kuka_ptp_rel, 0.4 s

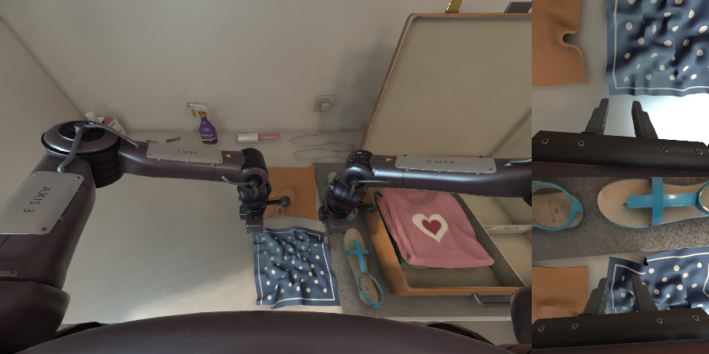R joints 89 47 -116 109 -64 -9 60, 411 -203 97, 0 0 -100, -100 -1 0, 34. L joints 85 17 -110 96 -69 -7 79, 414 31 99, 0 0 -100, -100 -1 0, 33. Torso joints 800. Base. Head 0 52. Camera 132 -2 724, 62 0 -79, 0 -100 0

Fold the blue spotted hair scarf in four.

R: PTP_REL {A1 -0.01, A2 0.04, A3 -0.01, A4 -0.04, A5 0.03, A6 0.02, A7 -0.08}
R: GRIP(31.5)
L: PTP_REL {A1 0.00, A2 -0.08, A3 0.00, A4 -0.09, A5 -0.02, A6 0.03, A7 0.00}
